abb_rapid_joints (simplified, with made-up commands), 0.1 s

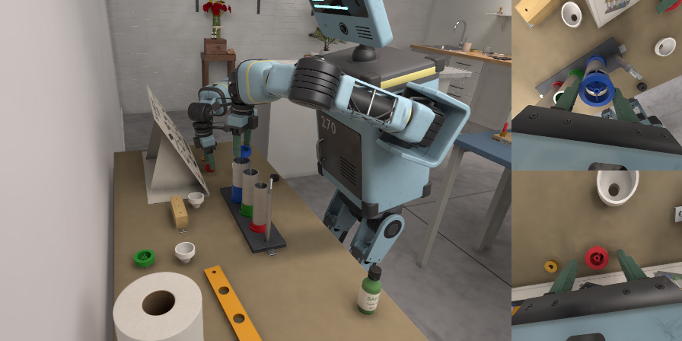R joints 94 52 -97 96 -90 84 -137, 448 -302 927, -15 0 -99, -2 100 0, 72. L joints 123 5 -105 93 111 -77 39, 400 -46 1085, -1 0 -100, -69 -73 1, 59. Torso joints 497. Base. Camera 706 910 1513, -31 -84 -45, -94 33 4
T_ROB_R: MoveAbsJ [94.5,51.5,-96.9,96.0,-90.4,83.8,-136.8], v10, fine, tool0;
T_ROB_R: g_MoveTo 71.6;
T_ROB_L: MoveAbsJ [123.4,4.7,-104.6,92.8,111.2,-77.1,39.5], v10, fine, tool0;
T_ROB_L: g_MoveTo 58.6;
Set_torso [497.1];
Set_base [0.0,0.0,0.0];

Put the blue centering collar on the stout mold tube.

T_ROB_R: MoveAbsJ [93.0,51.2,-97.3,95.4,-91.4,82.3,-136.9], v100, fine, tool0;
T_ROB_L: MoveAbsJ [122.4,4.5,-105.3,93.1,110.0,-76.1,40.0], v80, fine, tool0;
T_ROB_L: g_MoveTo 52.7;
Set_base [0.2,0.0,0.0];
